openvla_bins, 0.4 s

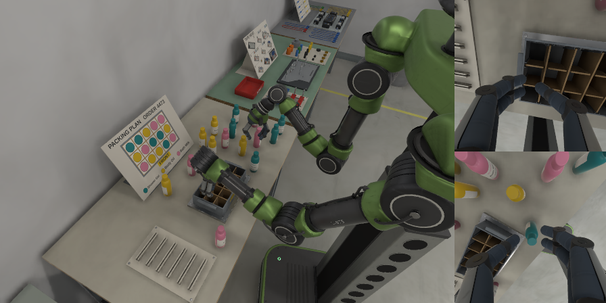R 128 -70 1237, -4 69 72, 98 -13 18, 34, tips 0 -26 145, 12 25 147, -12 25 147. L -69 158 1092, -9 76 64, 40 -56 72, 14, tips 0 17 145, 12 -15 147, -12 -15 147. Base. Camera 1018, 4 -70 -71

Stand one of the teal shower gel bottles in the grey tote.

134 161 122 129 108 109 69 128 128 128 128 128 128 128 128 128 95 168 72 136 117 113 39 128 127 128 128 128 128 128 128 128 128 128 128
